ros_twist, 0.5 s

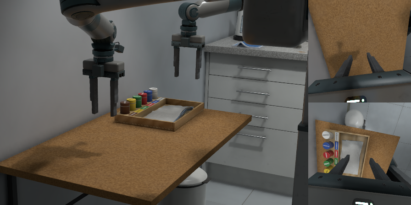R 494 -371 933, 1 0 -100, -100 -4 -1, 80. L 548 181 907, 0 0 -100, -100 -4 0, 58. Base. Camera -316 1546 1365, 43 -86 -26, -89 -45 1

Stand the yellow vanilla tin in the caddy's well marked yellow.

right_twist: {linear: {x: -0.148, y: -0.125, z: 0.025}, angular: {x: 0.00, y: 0.00, z: 0.00}}
right_gripper: {position: 0.080}
left_twist: {linear: {x: 0.000, y: 0.000, z: 0.000}, angular: {x: 0.00, y: 0.00, z: 0.00}}
left_gripper: {position: 0.058}
cmd_vel: {linear: {x: 0.000, y: 0.000}, angular: {z: 0.000}}
